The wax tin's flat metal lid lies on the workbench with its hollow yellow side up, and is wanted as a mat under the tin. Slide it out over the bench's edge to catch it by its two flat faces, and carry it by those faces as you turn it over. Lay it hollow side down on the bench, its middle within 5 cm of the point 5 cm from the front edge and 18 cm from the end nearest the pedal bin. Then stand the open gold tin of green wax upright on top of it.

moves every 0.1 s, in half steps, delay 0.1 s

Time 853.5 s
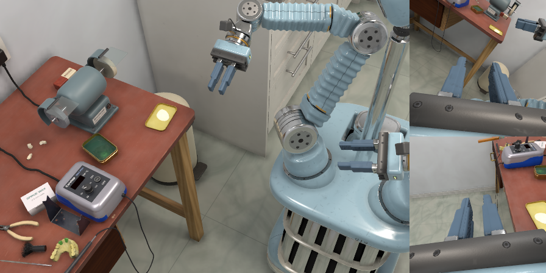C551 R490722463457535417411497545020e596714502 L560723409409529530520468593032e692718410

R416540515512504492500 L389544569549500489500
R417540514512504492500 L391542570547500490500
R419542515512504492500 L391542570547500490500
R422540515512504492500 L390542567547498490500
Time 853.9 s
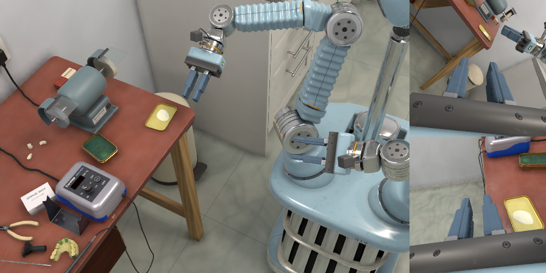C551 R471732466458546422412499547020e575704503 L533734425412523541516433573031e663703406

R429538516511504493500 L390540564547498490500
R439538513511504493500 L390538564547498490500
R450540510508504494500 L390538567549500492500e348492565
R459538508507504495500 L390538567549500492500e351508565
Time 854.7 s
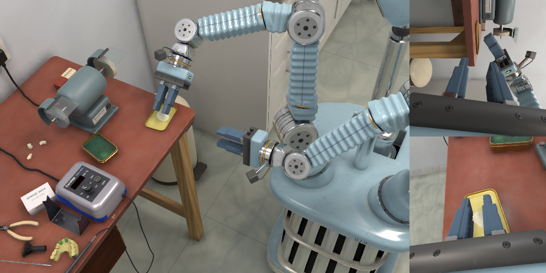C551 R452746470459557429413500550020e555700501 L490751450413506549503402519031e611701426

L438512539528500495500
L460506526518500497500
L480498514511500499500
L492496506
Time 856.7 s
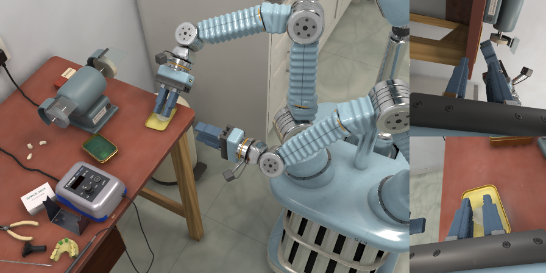C551 R453750470459557429413500550020e555700502 L478754457413500550500400500031e595708430

R515504492502502501500
R526498485
R535498480
R541500477
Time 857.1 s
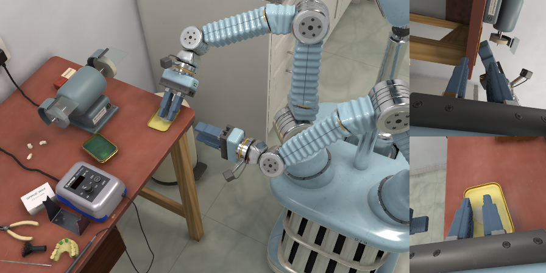C551 R456752467458557430414500551020e558701502 L478754457413500550500400500031e595708430

R541498477
R542498475500498500500
R541498477
R532498480
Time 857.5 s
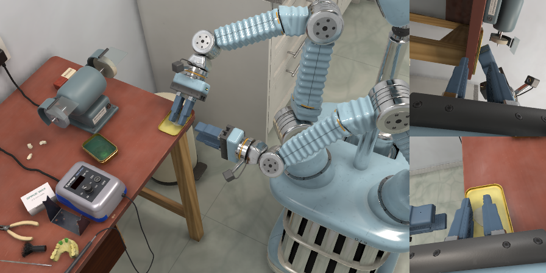C551 R464752463458557429414499551019e566702501 L478754457413500550500400500031e595708430

R522498487
R512498492
R507498498
hold
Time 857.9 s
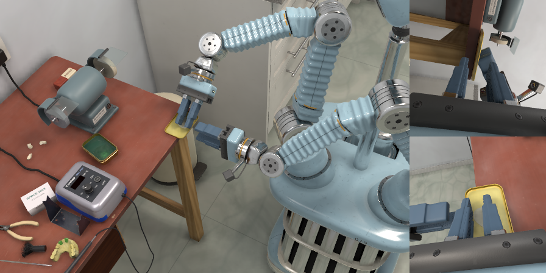C551 R468752460458557429414499550019e571703501 L478754457413500550500400500031e595708430

hold
R500492500
R496482499
R482464493
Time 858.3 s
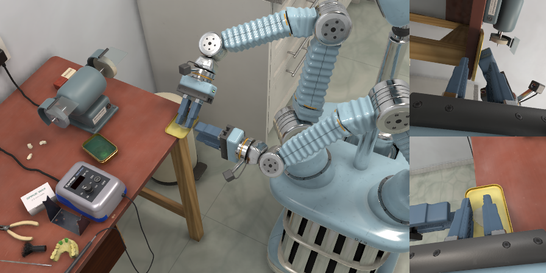C551 R468750460459557429414500550020e571703501 L478754457413500550500400500031e595708430

R466452484500500500480
R447458473503502497500 L497496503
R430472464505502497500 L492496506
R417486458505504497500 L484496513
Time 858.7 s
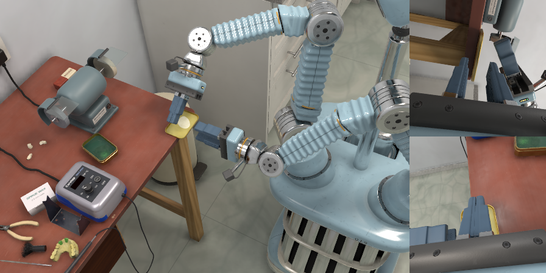C551 R459743456459559431414500551000e565701499 L478753457413500550500400500031e595708430

R414494459505504497500 L479498516
R413498460508504496500 L477496517499500502500
R412498459508504496500 L479496516
R413498457507504495500 L484496513
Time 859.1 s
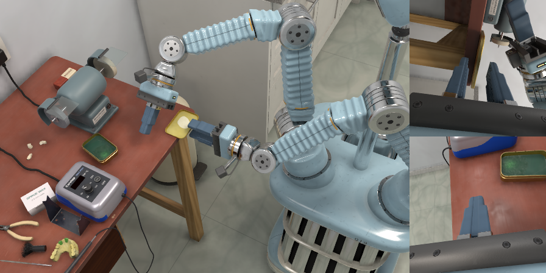C551 R438743446460565436415500553000e541699494 L472753461413500550500400500031e591711432

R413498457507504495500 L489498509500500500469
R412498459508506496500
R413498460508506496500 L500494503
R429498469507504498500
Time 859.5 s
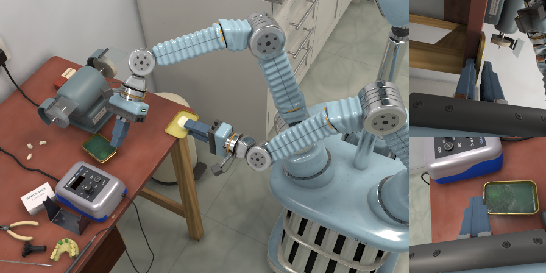C551 R422743438461570440417501555000e526701491 L470754462413500550500400500007e590711432

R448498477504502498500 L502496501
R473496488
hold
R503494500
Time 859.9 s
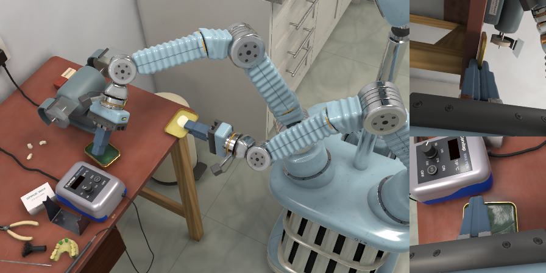C551 R413744434461572442417501556000e513706489 L470753462413500550500400500005e590711432

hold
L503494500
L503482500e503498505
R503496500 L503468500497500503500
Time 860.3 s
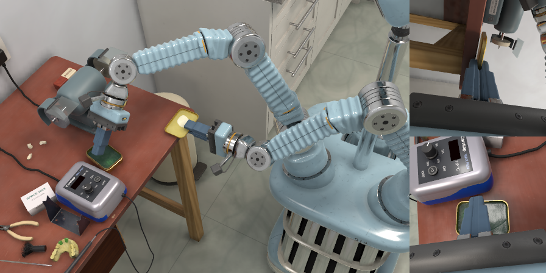C551 R413744434461572442417500556000e513706489 L470753462413500550500400500005e590711432

R514500493507502495500 L502454501481500513500
R526504488516502490500 L501446498459500523500
R533510483520500488500 L501446496436500538500e516492521
R533514483519500487500 L500450494420500548500e512498532
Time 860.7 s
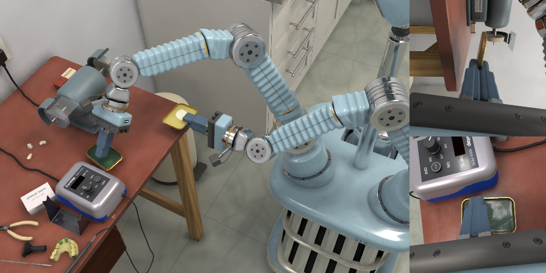C551 R416745432464578448418500557000e513706488 L470744462414500550512403520005e593709433

R522518490512502492500 L496460492413500552500e504504535
R511518499 L492468488411500555500e498508533
R513510506 L490476484410500557500e490512531
R522502511 L488488480408500556500e484516531
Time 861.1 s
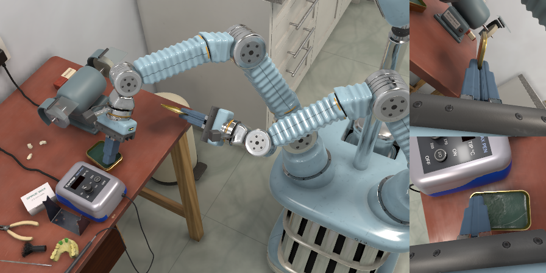C551 R420749430467583454418500558000e513706487 L469737459414500550542444572005e595710440

R533496517 L488494474408500556500e478520529
R540494524 L485500469407500557500e471526528
R541496529 L480506465407500557500e464534524
R537496534 L476514461408500556500e456538521
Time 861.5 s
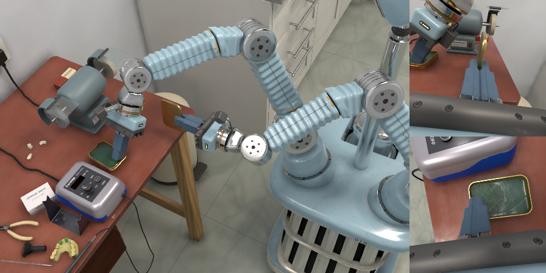C551 R427749435467582454418499558000e522703490 L465737453414500551549528583005e589715447

R533496538 L474524457407500557500e450546518
R527496542 L474530454408500559500e446550514
R522498545 L477538456411500555500e446556511
R516498545 L478542461416500552500e450556510
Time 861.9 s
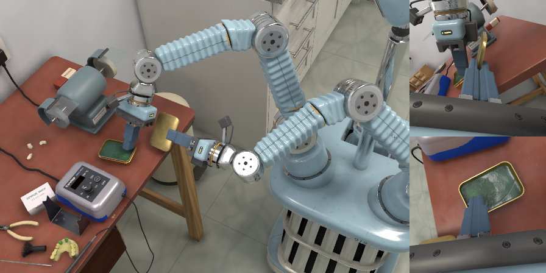C551 R432749442467582454418500557000e528701492 L460742444414500551529583549005e581722450

R510498547 L482544469427500546500e455554509
R504496548 L487538476442500537500e464548506
R497496547 L493528486466500521500
R488496548 L498520493
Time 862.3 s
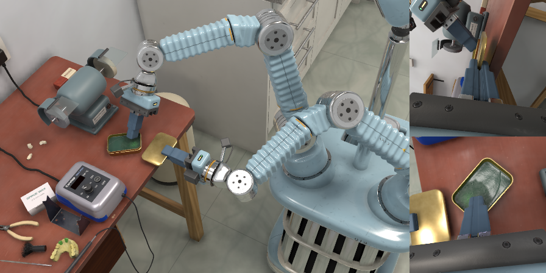C551 R433749453467583454418500557000e532701493 L456752438414500551501600501005e571734451

R479496543 L500508497
R475496539500502500500 L501502498500500500500
R475498529500504500500
R480496520500506500500
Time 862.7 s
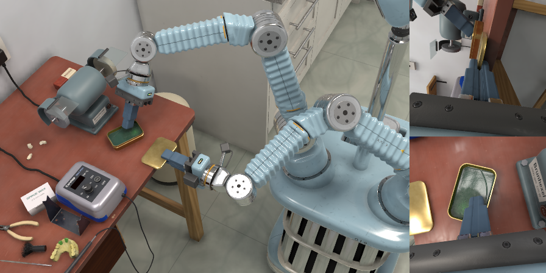C551 R428749461467583454419500558000e528702493 L456754438414500551500600500005e571735451

R491488508
R502478501500504503540
R507474495494510508540
R508474494487518515540
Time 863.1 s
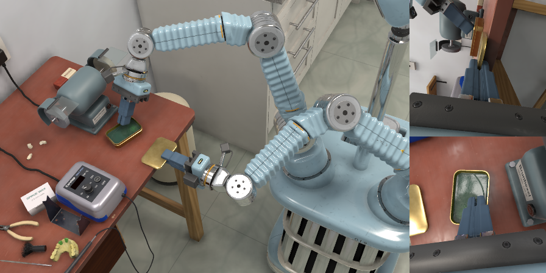C551 R427747462465582455421499561009e527702493 L456754438414500551500600500005e571735451

R508476494483526520540
R510476495481530523540
R510478495479532524539
R510478495479530524500
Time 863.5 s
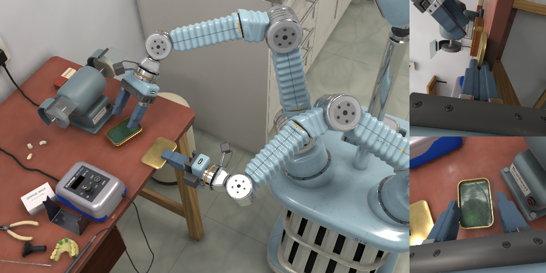C551 R428743461445570454434498575067e538700494 L456754438414500551500600500005e571735451

R508482496482526521500
R507486498486522517500
R506490500492512509500
R503494500497504503500
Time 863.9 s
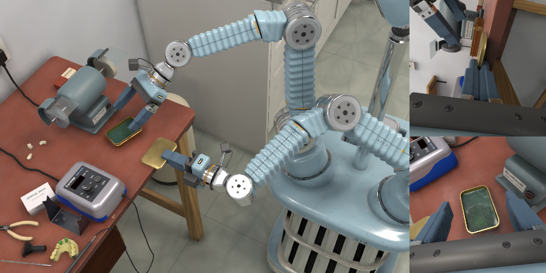C551 R429740460429556458449499586084e550699495 L456754438414500551500600500005e571735451

hold
R503496500
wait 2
R500504497500492500500 L502496501500500500536
R495512493500484500500
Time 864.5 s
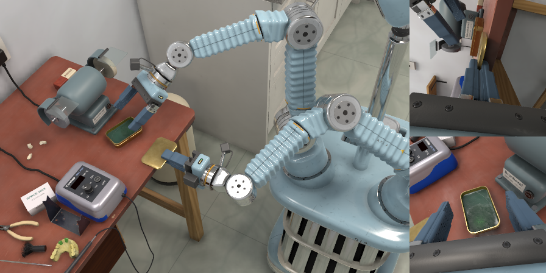C551 R429740460428555458449500586084e551699495 L456754438414500551500600500005e571735451

R489522488500480500500
R487530484500478500500
R486532486
R489532488500494500500
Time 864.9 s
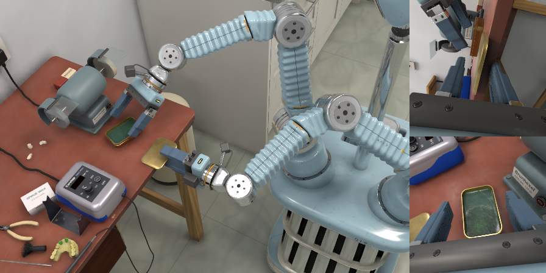C551 R426746457435556448437500578084e544700499 L455754438414500551500600501041e571735451

R494524492
R498514496
R500504500
hold
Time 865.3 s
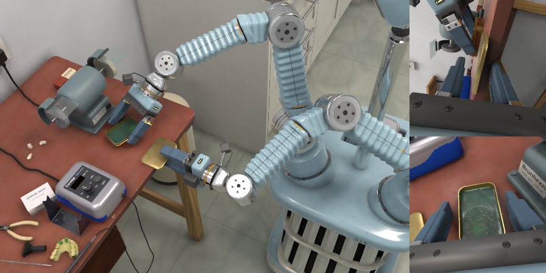C551 R425751456436556447436500577084e540701500 L455754438414500551500600501041e571735451

hold
R503496500500500500488
hold
hold
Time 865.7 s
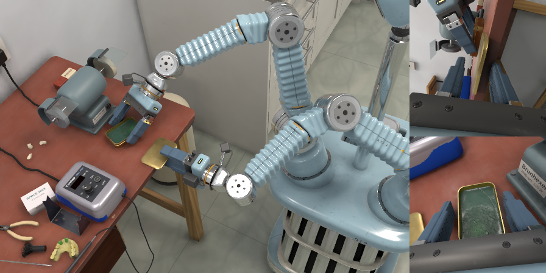C551 R425751456436556447436500577072e540701500 L455754438414500551500600501041e571735451

hold
R502496501500500500480 L506498500
L512504495
L522510490
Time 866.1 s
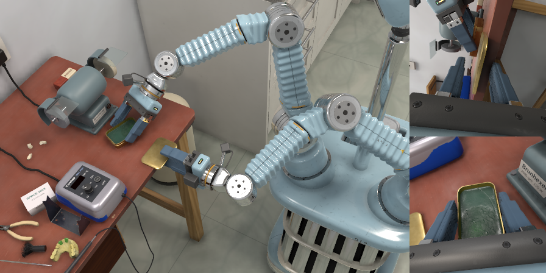C551 R425751456436556447436500577065e540701499 L456754437414500551500600501041e571735451

L527516486
L529520485497500500500
R504488498 L514516493
R507480498 L496510505500500500500e490514505
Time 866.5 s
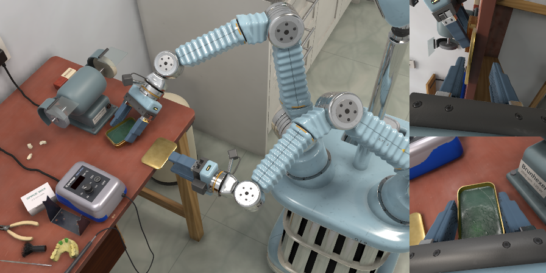C551 R425751456436556447436500577064e540701499 L461758434414500551500600499041e572734451

R508470496 L481504513
R508466496 L474500518
R508468496 L472498518
R508474496 L473496519
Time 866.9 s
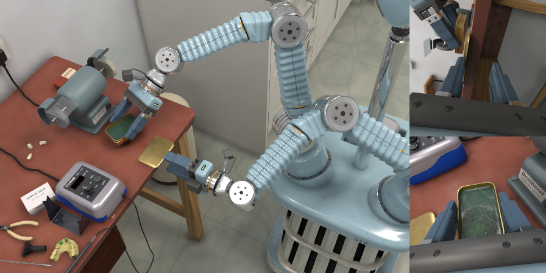C551 R426746455436556447436500577064e541700499 L456759437414500551500600500041e570736452

R506484500 L479496516
L484496513
L492496506
hold
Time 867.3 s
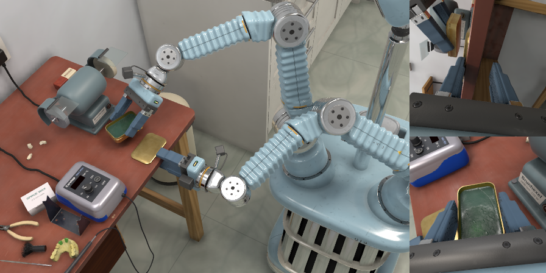C551 R426744455436556447436500577064e543700499 L451759440414500551500600500041e568739451

R503494500
hold
R504496498
R511496493499494502500 L511496496
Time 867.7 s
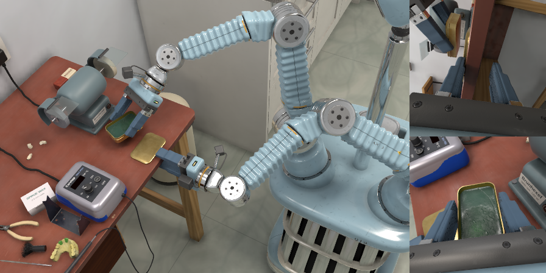C551 R427744455436556447436500577064e543700499 L451759440414500551500600500041e568739451

R520494486499486502500 L523496488e505494507
R534494476500476500500 L538492480e512486508
R543496468500470500500 L552490470e517478504
R547496466500468500500 L560486464e521470500
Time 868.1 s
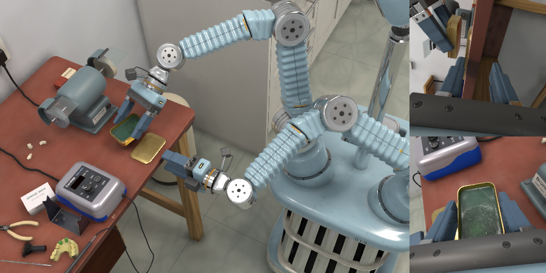C551 R431743451443556440427500568064e543700500 L457759437414500551500600500041e569737452

R547496466500468500500 L564482462e523468498
R542506470500476500500 L566480462e524468497
R536516473500484500500 L562482464e524472494
R527520481 L552484470e518478494
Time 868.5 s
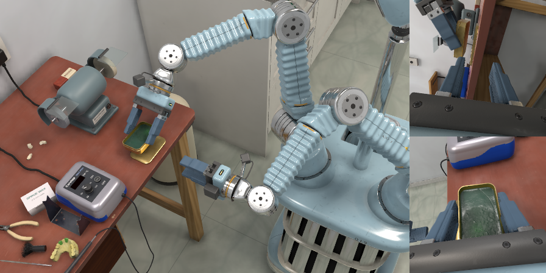C551 R440745444456556430415500553062e543701503 L470756429414500551500600500041e574730452

R518520489 L535488480
R510516495 L519492490
R504510498
R503506500
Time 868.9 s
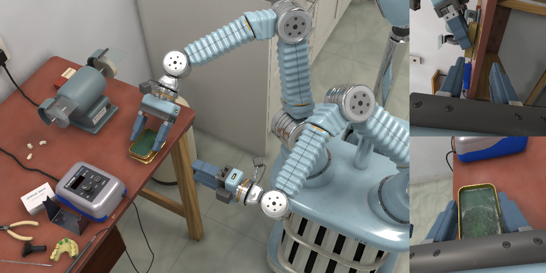C551 R443748442457555429414499551061e544701504 L476754425414500551500600500041e577727451

hold
hold
R502496501500500500500 L502496501
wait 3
R503496500500500500523
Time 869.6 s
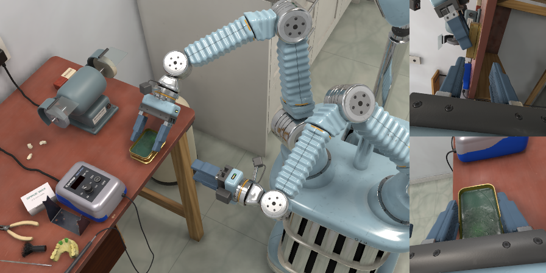C551 R443748442457555429414498551061e545701504 L476754425414500551500600500041e577727451

hold
hold
hold
hold
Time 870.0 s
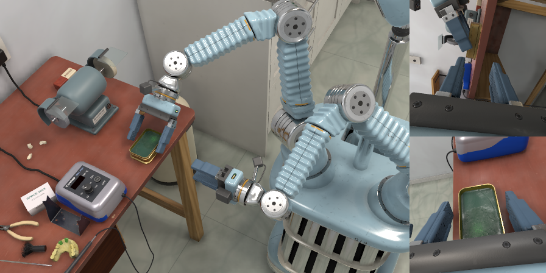C551 R443748442457555429414498551084e545701504 L476754425414500551500600500041e577727451

R503490503498500499500
R506480508
R513458519498500499500
R521434534
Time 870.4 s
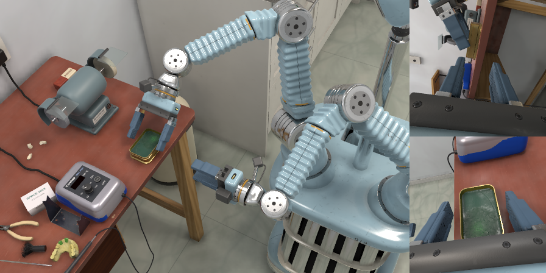C551 R443746443457555429414500551084e545701504 L476754425414500551500600500041e577727451

R531418547
R536414557
R533424551
R526444540
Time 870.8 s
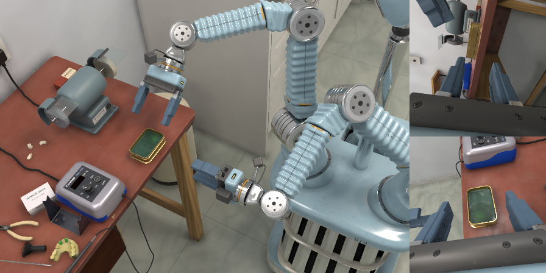C551 R449730453457555428414500551084e553701505 L476754425414500551500600500041e577727451

R515466523
R508484509
hold
hold
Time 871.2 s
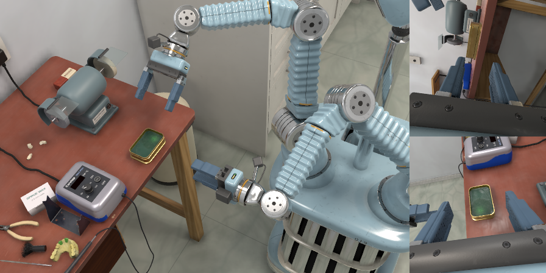C551 R452725457457555428414500551084e556702505 L476754425414500551500600500041e577727451

hold
hold
hold
hold
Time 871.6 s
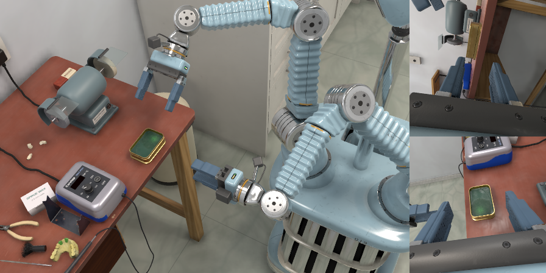C551 R452725457457555428414500551084e556702505 L476754425414500551500600500041e577727451

hold
hold
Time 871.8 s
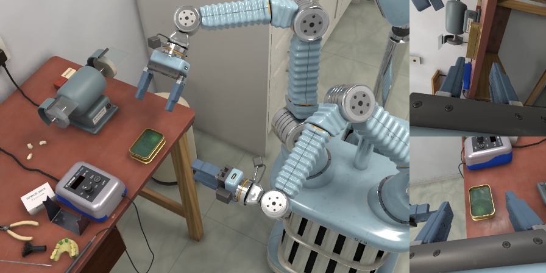C551 R452725457457555428414500551084e556702505 L476754425414500551500600500041e577727451

hold
hold
hold
hold
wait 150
done
